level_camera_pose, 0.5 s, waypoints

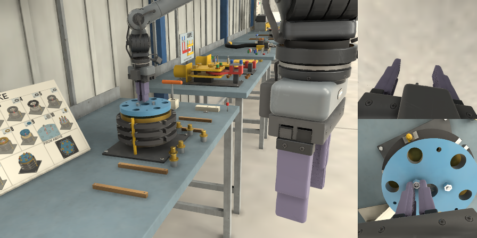R -148 336 1277, 0 100 1, 84 0 -54, 12. L 123 191 321, 0 100 0, 56 0 83, 64. Base. Camera 523, -1 32 95, 100 3 0
R463584569500600501584500446012 L531548330500600500556500583064 B500500500

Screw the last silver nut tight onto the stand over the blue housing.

R462585570500600500539500408008
